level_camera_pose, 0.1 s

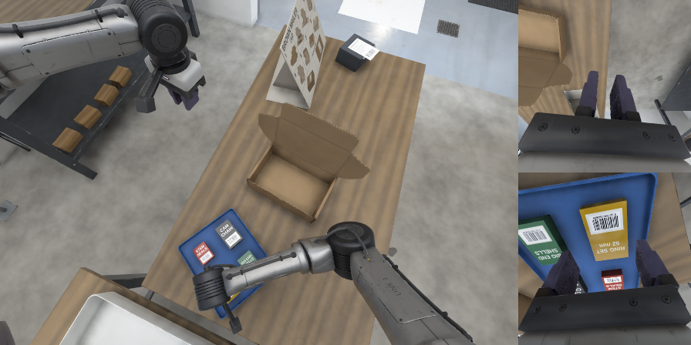R -106 751 -42, 0 100 0, -76 0 -65, 77. L -164 424 353, -3 100 0, -85 -3 52, 20. Base. Head 3 68. Camera 1618, 0 93 38, 100 0 0
R474688239500600500424500435077 L459606338497600500415497552020 B500500500 E500500

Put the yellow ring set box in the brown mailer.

R474688240500600500424499435077
